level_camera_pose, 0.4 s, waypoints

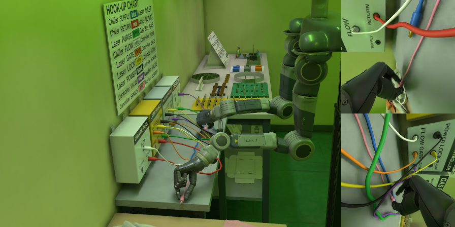R 121 698 1689, 11 70 70, -98 -6 21, 8, tips 15 30 124, 15 64 126, 6 43 74, -10 40 66, -21 39 60. L -13 711 1103, -20 70 -68, 97 6 -22, 2, tips 14 -34 125, 16 -57 126, 7 -45 63, -10 -43 56, -22 -42 51. Base. Camera 730, -3 34 94, 100 8 0
R530675672511570570402494521008t500500500i500500500m500500500r500500500l500500500 L497678526480570432597506478002t500500500i500500500m500500500r500500500l500500500 B500500500

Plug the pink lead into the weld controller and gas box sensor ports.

R530679673510571570402494520009i501500500r500500499 L497678526481571432597505478000t502487496i502513495l501501501 B501500501
